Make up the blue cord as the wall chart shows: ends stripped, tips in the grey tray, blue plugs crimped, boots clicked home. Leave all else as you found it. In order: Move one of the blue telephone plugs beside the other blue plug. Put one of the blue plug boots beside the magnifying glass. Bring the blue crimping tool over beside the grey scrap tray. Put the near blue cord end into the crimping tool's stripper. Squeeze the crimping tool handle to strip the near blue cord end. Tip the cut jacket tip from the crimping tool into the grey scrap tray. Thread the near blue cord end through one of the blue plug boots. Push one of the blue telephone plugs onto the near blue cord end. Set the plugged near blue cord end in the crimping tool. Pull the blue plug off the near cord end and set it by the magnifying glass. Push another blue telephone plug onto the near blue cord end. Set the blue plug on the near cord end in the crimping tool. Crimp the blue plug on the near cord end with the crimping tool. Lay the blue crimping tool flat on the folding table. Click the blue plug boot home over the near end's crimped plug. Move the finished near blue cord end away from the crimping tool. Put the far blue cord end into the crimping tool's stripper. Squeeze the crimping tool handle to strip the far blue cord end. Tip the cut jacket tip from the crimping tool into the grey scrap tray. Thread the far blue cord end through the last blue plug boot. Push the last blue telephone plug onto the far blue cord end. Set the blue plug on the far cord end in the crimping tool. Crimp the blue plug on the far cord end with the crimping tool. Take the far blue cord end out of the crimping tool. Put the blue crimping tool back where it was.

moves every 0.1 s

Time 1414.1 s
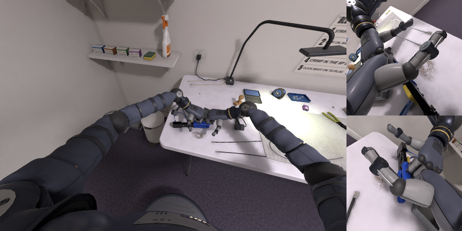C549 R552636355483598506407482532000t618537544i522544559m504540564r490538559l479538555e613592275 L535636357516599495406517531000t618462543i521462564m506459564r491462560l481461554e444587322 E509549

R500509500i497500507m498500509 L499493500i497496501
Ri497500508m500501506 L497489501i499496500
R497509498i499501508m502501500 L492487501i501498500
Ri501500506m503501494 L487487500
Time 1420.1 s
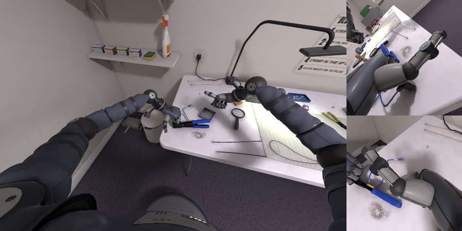C549 R552611360455583468490531594000t618537544i521542564m506540564r490538559l479538555e615577283 L503636356519598496405519526000t618462543i520458564m506460563r491462560l481461554e415588315 E509549

R500496503491514501500
R500498502494508501500
hold
hold
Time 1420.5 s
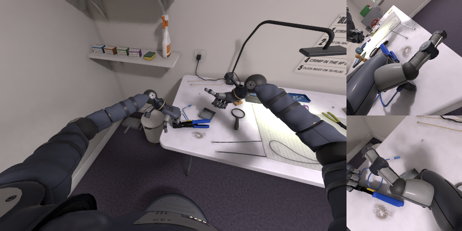C549 R552610361450580467499538593000t618537544i521542564m506540564r490538559l479538555e615576284 L503636356519598496405519526000t618462543i520458564m506460563r491462560l481461554e415588315 E509549

R500500501500500500500t498494512i500496510m501502508r500502507l500500503
Rt486480539i500502539m501502509l500501504
Rt464467559i498528557l500501504
Rt436464559i497561546m500502503l500501502
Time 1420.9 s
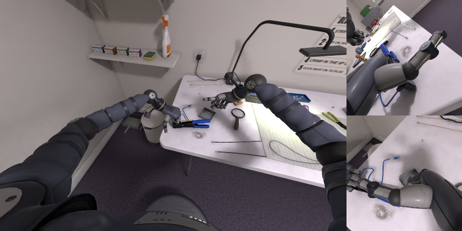C549 R552610361450580467499538593025t594509596i520556617m506542573r490540566l479538559e615576284 L503636357519598496405519526000t618462543i520458564m506460563r491462560l481461554e415588315 E509549

Rt416472539i495556519
Ri496532500m500501501
Rt469495503i498512497
Rt491498499i499507498
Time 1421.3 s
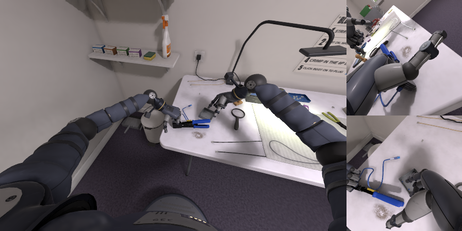C549 R552610361450580467499538593069t521488623i515603624m506543574r490540566l478539559e615576284 L503636356519598496405519526000t618462543i520458564m506460563r491462560l481461554e415588315 E509549

Rt494499500i500504499
hold
Rt497510501i500496501
R501502501499500500500t499517502i500488502
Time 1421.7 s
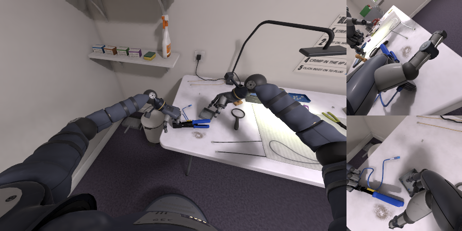C549 R552610361450580467499538593064t516494624i515602625m506543574r490540566l479539559e615576284 L503636357519598496405519526000t618462543i520458564m506460563r491462560l481461554e415588315 E509549

R500503501497500500500t499515501i499488501
R499505502494500500500t500512500i500487500
R498508502492500500500t500511500i500489500
R497511501490500500500t500512500i500488500
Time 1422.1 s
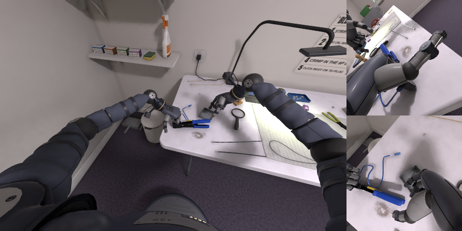C549 R552612361450577459499547589038t515511625i515585625m506543574r490540566l479539559e612576287 L503636356519598496405519526000t618462543i520458564m506460563r491462560l481461554e415588315 E509549

R497512500489500500500t499500500
R497513500489500500500t500509499i500491499m500500499r500501499
R497513500489500500500t500501500i500497500m499500500r500501500
R497513500488500499500t500503500i500497500
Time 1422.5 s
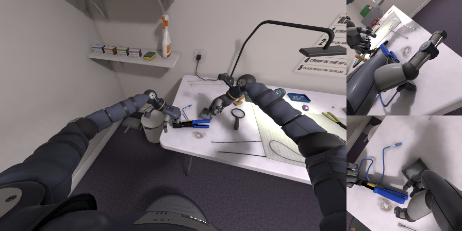C549 R550617360450568447499561579028t515517624i515576625m506543574r490541566l479539559e607576291 L503636356519598496405519526000t618462543i520458564m506460563r491462560l481461554e415588315 E509549

R498512500489500499500t501507499i501492499
R498507500494500500500t501521495i502478495m501500497r500500497l500501498
R500502501498500500500t500505500i500496500m501500500r500499500l500501500
Rt499493502i499509502l500500501
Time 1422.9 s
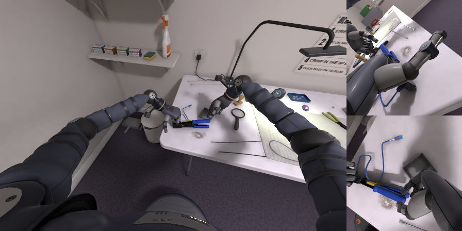C549 R550619359451564441499567574011t515528623i516565624m507543573r490540565l478540559e603577294 L503636357519598496405519526000t618462543i520458564m506460563r491462560l481461554e415588315 E509549

Rt499488502r500500502
R500501501
hold
hold
R500502502
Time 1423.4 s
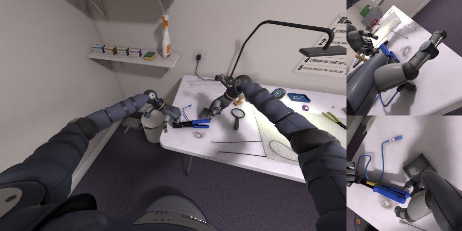C549 R550619359451564441499567574025t515518624i515575625m507543574r490540566l478539560e603577294 L503636356519598496405519526000t618462543i520458564m506460563r491462560l481461554e415588315 E509549

hold
hold
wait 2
R500501500499500500500
R499505500495500500500
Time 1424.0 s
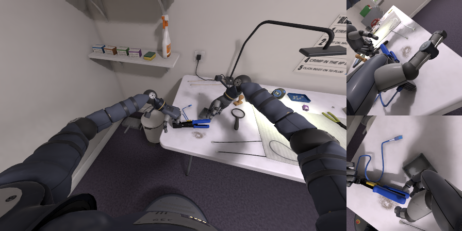C549 R550620359451564441499567574025t515518624i515575625m507543574r490540566l478539560e603577294 L503636356519598496405519526000t618462543i520458564m506460563r491462560l481461554e415588315 E509549

R497510499491500500500
R496512498489500500500
R497512498488500500500
R498510498490500500500
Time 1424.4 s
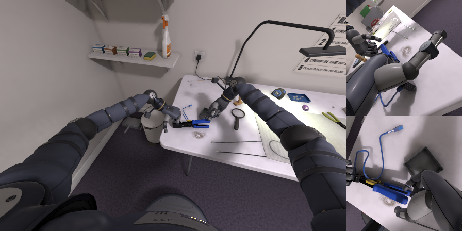C549 R548624358450554432499578563025t515518624i515575625m507543574r490540566l478539560e596577298 L503636356519598496405519526000t618462543i520458564m506460563r491462560l481461554e415588315 E509549

R499508498493500500500
R499505499496500500500
hold
hold
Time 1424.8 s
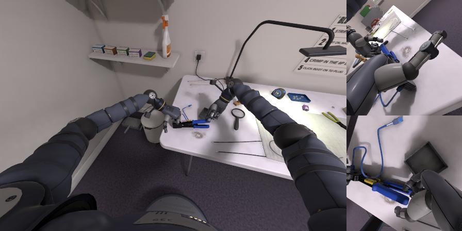C549 R548626357450549429499582557025t515518624i515575625m507543574r490540566l478539560e593578300 L503636356519598496405519526000t618462543i520458564m506460563r491462560l481461554e415588315 E509549

hold
Rt500505500i500495500
hold
Rt500505500i500495500
Rt500504500i500495500
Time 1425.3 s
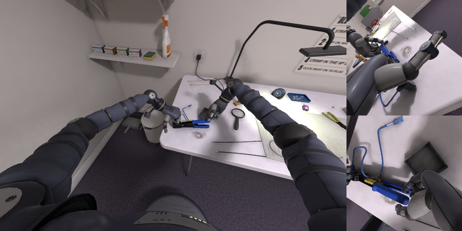C549 R548625357450549429499582557017t515524624i515570626m507543574r490540566l478539560e593578300 L503636356519598496405519526000t618462543i520458564m506460563r491462560l481461554e415588315 E509549

Rt500503500i500495500
Rt500503500i500494500
Rt500503500i500494500
Rt500504500i500494500
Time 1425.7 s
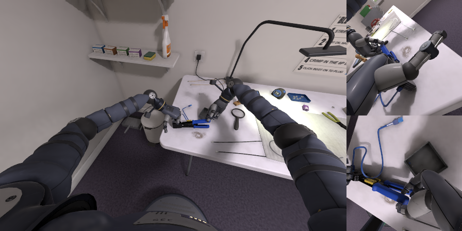C549 R548625357450549429499582557010t515527624i515562626m507543574r490540566l478539560e593578300 L503636356519598496405519526000t618462543i520458564m506460563r491462560l481461554e415588315 E509549

Rt500504500i500494500
Rt500504500i501494500
Rt500504499i501494498r500500499
Rt501510497i502488495m500500497r500500497l501500497
Rt502516495i503484493
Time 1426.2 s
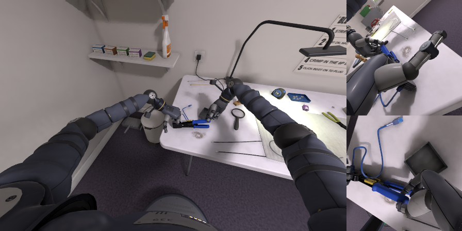C549 R548625357450549429499582557007t515529624i516559626m507543573r490540565l479539559e593578300 L503636356519598496405519526000t618462543i520458564m506460563r491462560l481461554e415588315 E509549

Rm500500497r500500497
Rm500500497r500500497l501500497
Rt500516496m500500497
Rm500500497r500500497l500500498
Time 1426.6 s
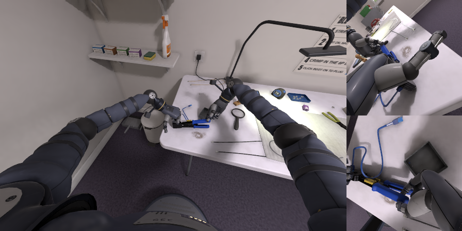C549 R548625357450549429499582557006t516529624i516559625m507544569r491540561l479539555e593578300 L503636356519598496405519526000t618462543i520458564m506460563r491462560l481461554e415588315 E509549

Rm500500497r499500497l500500498
hold
Ri502484494m500500497r500501498l500501498 L499510498
L499506498
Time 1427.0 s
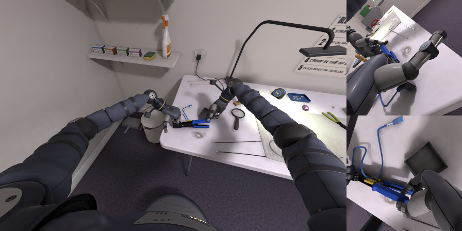C549 R548625357450549429499582557006t516530624i516559625m507544566r490540558l479540553e593578300 L503636356519598496405519526000t618462543i520458564m506460564r491462560l481461554e415588315 E509549

L499502498
Rt500510497i502489497m500501498r499501499l500501499 L499498498
Rt500509497i501490497 L500494499
Rt500506498i501492498r500501499l500501499 L500489500
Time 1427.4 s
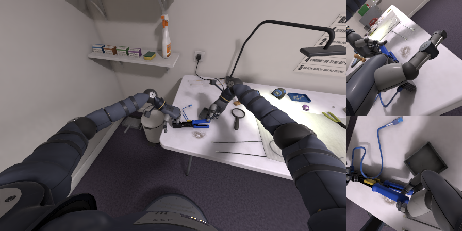C549 R548626357450549428499582557007t515530624i516559626m507545563r490541557l478541551e593577300 L503634355517598495405518526000t618462543i520458564m506459564r491462560l481461554e414587315 E509549

Rm500500501r500501500l500501500 L500484500
R500500499 L500481500e496489504
R500500497501499500500 L500481498504499500500
R500500495 L500482494511496500500
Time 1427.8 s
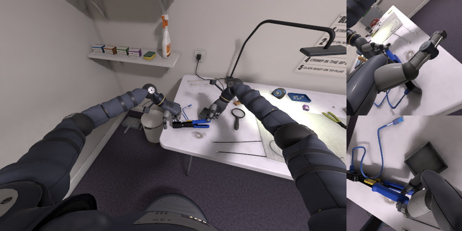C549 R548625356451550428499582557008t515529624i516559626m507545564r490542557l478542551e594578299 L503627355517599498405517526000t618462543i520458564m506459564r491462560l481461554e412583316 E509549

R500499493501500500500 L499483490516495499500
R500499492502500500500 L499484487518495499500
R500500492503500500500 L500486485518495499500
R501501492e512500491 L501488484518495499500
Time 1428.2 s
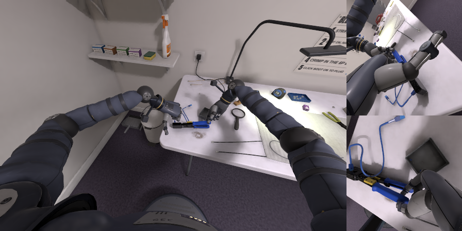C549 R548625353451552430499580560007t515529624i516558626m507545564r490542557l478542551e598579296 L503620351517595525403511522000t618462543i520458564m506459564r491462560l481461554e402580312 E509549

R501501491505500500500t500508498 L500490482518495498500
R500500490510500500500 L500490481518496498500
R500501488513500500500t500509498i501492498 L500492481517496499500
R500501488515500501500t501509498m500500499r500501499 L500493481518495499500
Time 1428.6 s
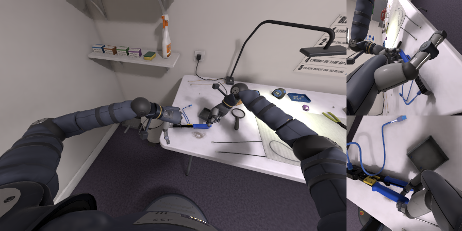C549 R548626349451561437499572570006t515530624i516558626m507545564r490542557l478542551e607580289 L503615344516585550402508518000t618462543i520458564m506459564r491462560l481461554e396581307 E509549

R500502488516500501500t501510498 L500495481518495499500
R500503488515500500500i501491497 L499495481518495499500
R500503489515500500500 L499496481518495499500
R499504490516500501500 L499498480518494499500
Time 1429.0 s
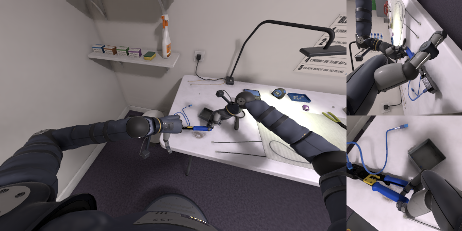C549 R548628345451574453499553585006t515530624i516558626m507545563r490543556l478542551e616583278 L503612337513568572401506512000t618462543i520458564m506459564r491462560l481461554e394589300 E509549

R500505490516500501500t502510497i502490496 L500502481518494499500
R500505490515500501500t502511497 L501506483519495499500
R499506490515500500500l500500499 L500506487515496500500
R499507491515500500500
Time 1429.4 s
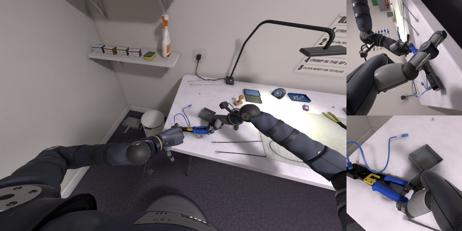C549 R548631341451582472499531595006t515530624i516558625m507545563r490543556l478542551e622585268 L502613330508549587400505506000t618462543i520458564m506459564r491462560l481461554e396601291 E509549

R500507492515500501500t501512497 L500500499502499500500
R501507493514500501500i502489497
R501507493514500500500
R500507494514500500500t501513496 L500500500
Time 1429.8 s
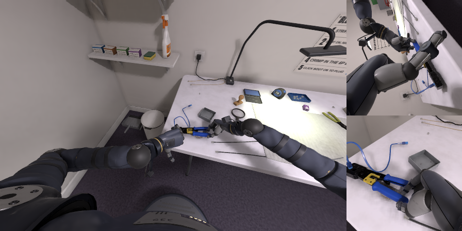C549 R548634339450586491499510600006t516530624i517558626m507545563r490543556l478542551e625587258 L502613330507547588400505505000t618462543i520458564m506459564r491462560l481461554e396602290 E509549

R499507494513500501500i501488496e504503483
R499507495511500501500
R499506496509500500500t501514496i501488495
R500505497507500500500
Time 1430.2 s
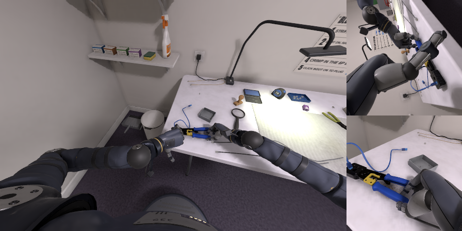C549 R548637338450586506499492600005t515530624i516557625m507545563r490543556l478542551e627589251 L502614330507547588400505505000t618462543i520458564m506459564r491462560l481461554e396602290 E509549

R500504498505500500500
R500503499503500500500
Rt502516495i502486495
R500502500500500500500
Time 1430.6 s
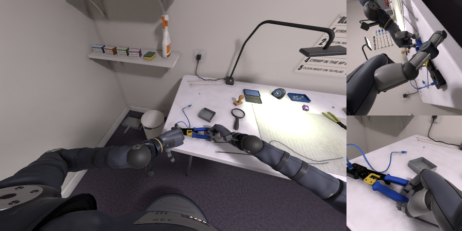C549 R548637337450586511499486599005t516531624i516557625m507545563r490543556l478542551e626590249 L502614330507547588400505505000t618462543i520458564m506459564r491462560l481461554e396602290 E509549

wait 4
L499499499
hold
hold
hold
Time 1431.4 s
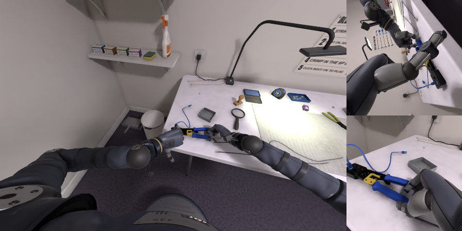C549 R548637337450586511499486599005t516531624i516558625m507545563r490543556l478542551e627590249 L502613329507547588400505505000t618462543i520458564m506459564r491462560l481461554e396602290 E509549

Lt492515530i501503527m501498509r499498506l498500504
Lt473529555i499485553
Lt446538564i497449556
Lt419533548i495435529m500498503r500499502l500500502
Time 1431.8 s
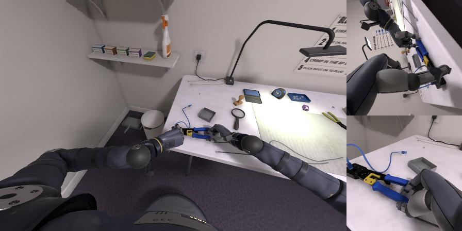C549 R548637337450586511499486599005t516531624i516558625m507545563r490543556l478542551e627590249 L502613329507547588400505505029t591493599i519441620m507458573r490460565l479461558e396602290 E509549

Lt430518525i496457505l501499501
R500502500 Lt457508507
Li499494498
Lt491501500l500500501
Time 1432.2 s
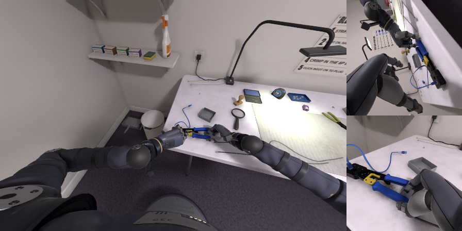C549 R548637337450586511499486599005t516531624i516558625m507545563r490543556l478542551e627590249 L502613329507547588400505505071t521512623i515397624m507456574r490460566l479460559e396602290 E509549

hold
hold
Lt499500500
hold
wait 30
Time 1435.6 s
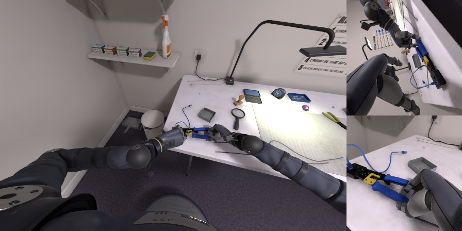C549 R548637337450586511499486599005t516531624i516558625m507545563r490543556l478542551e627590249 L502613329507547588400505505072t515512623i515394623m507456574r490460566l479461560e396602290 E509549

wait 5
Rt501516495i502488496
Rt500508498i501494498
Rt500499500i500500499
Rt500498500i500501500
Rt500497500i500502500
Rt500496500i500503500
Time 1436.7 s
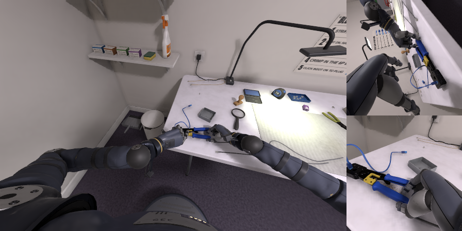C549 R548637337450586511499486599008t516529624i516560625m507545563r490543556l478542551e627590249 L502613329507547588400505505072t515512623i515394623m507456574r490460566l479461560e396602290 E509549

Rt499492500i499509500m500500502r500499502l501499502
Rt499491500m500500504r500497504l500499503
Rt498491500m500497506r500498506l501498506
Rt498493501m499499508r500499504l500499504
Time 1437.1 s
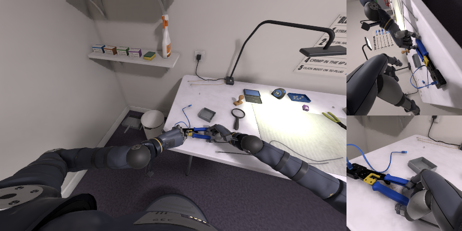C549 R548637337450586511499487599017t516523624i515569625m507543568r490540561l478540555e627590249 L502613329507547588400505505072t515512623i515394623m507456574r490460566l479461560e396602290 E509549

Rm499498504l500500502
Rt497495501m500500502r500500502l500500502
Rm500501502
Rm500502503r500500502
Rt497495501m500501502r500500502l501500501
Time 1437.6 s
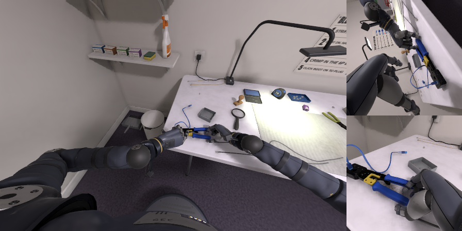C549 R548637338450586511499487599018t516522624i515569625m506543573r490540564l478540558e627590249 L502613329507547588400505505072t515512623i515394623m507456574r490460566l479461560e396602290 E509549

Rr500500502
Rt496495501m500500501l500500501
Rl500499501
hold
hold
Rt496495500
hold
hold
hold
hold
hold
Rt495495500
hold
hold
R501503499
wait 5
Rt495496501
hold
hold
hold
hold
Rt496495500
hold
hold
hold
hold
Rt496495499
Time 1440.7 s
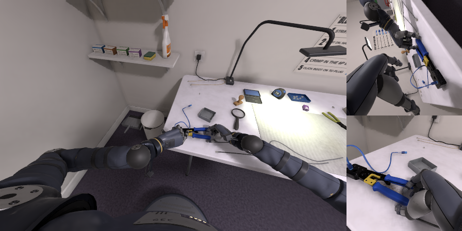C549 R548637337449586511499487599018t515522625i515569625m506543574r490540566l479539559e627590249 L502613329507547588400505505072t515512623i515394623m507456574r490460566l479461560e396602290 E509549

hold
hold
hold
Rt496496501
hold
Rt496497501
hold
hold
hold
R500503500
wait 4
Rt497497500
hold
hold
Rt497498501
hold
hold
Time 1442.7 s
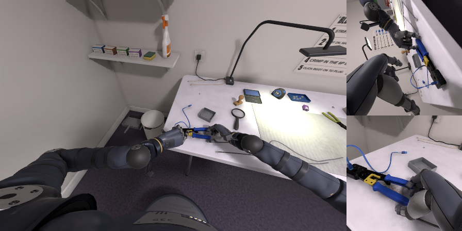C549 R548637338449586511499487599018t515522625i515569625m506543574r490540566l479539559e627590249 L502613329507547588400505505072t515512623i515394623m507456574r490460566l479461560e396602290 E509549

R501504500
R500504500
hold
Rt497498500
hold
Rt498498499
hold
hold
hold
hold
R501503500
Rt498498501
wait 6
Rt497498500
hold
hold
hold
hold
hold
R500498500t499504500i500496500 Lt500494502i500513502
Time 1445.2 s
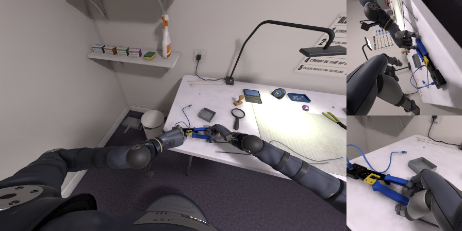C549 R548637337449586511499487599019t515522624i515569625m506543574r490540566l479539559e627590249 L502613329507547588400505505072t515512623i515394623m507456574r490460566l479461560e396602290 E509549

R500492501499500500500t499505500 Lt500488501i500518502
R499481504495502503500t501505500 Lt500488501i500515501
R497472508489504505500t501504499i501496499 L500501501t500489500i500512500
R494470512486504506500t502511497i502488497m500500497r500500498l500501498 L499509503500501500500t500489500i500512500
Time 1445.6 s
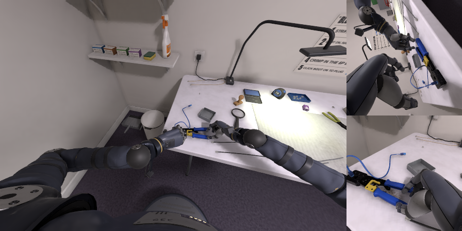C549 R547630339447584505502495600011t515528624i515565625m506543574r490540566l479539559e627587252 L502613330507547588400505505048t515499625i515414625m507456574r490460566l479461560e396602290 E509549

R492471515486504507500t500502500i500497500m499500500r499500500l501500500 L499519506500501501500t500489500i500512500
R491473517486505507500t500506499i500495499m500500498r500500499l501500499 L499523508500501501500t500489500i500512500
R490474518486505507500t499495502i498507502m500500502r500500501l500500501 L499522509500502501500t500490500i500512500
R489474519486504507500i499506501l500500501 L499521510t500491500i500505500
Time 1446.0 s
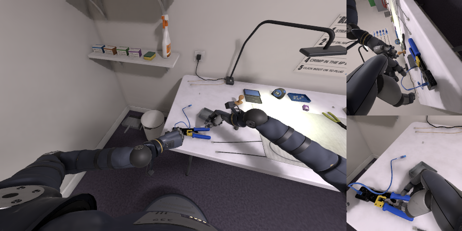C549 R543618345438578492509517598003t515533623i516560624m506543573r490540565l479539559e624585264 L502622333508547588400504507027t515485625i515430626m507456574r490460566l479461560e395603287 E509549

R489474519486504506500t500495501 L500519512500501501500t500491500i500504500
R489475518486504506500 L501517515500501501500t500493500i500501500
R490475518486504507500 L501515517t500492498i501512497m500500499r500500499l500500499
R491474516486505507500 L501511515500501500500t500497500i500501500m499500500r500501500
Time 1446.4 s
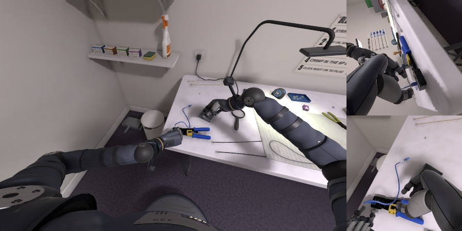C549 R538606353429568480512539591010t515528624i515565625m506543575r490540566l479539560e617582277 L502630339508547588400502508014t515475624i516436625m507456574r490460566l479461560e395603288 E509549

R493474513487504506500e489487522 L501507512t500493499i500506499r500500499e501497506
R496483507492503503500 L501505510t501482495i502515495m500500497r500500497l500500498
R499494502498501501500 L501505508t499500500i499497500m500501500r500499500l500500501
Li499490502m500500501r500500501
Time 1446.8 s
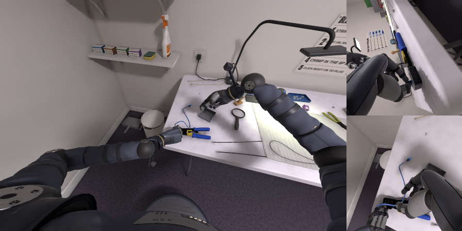C549 R536598356425561475513551585010t515528624i515565625m506543575r490540566l479539560e614578283 L503633344509547588400502509000t515464622i517445623m506456572r490460564l478461558e396602289 E509549

Lt499509503i498487503
Lt500503501i499495501
Li500499500
L500500500i500501500
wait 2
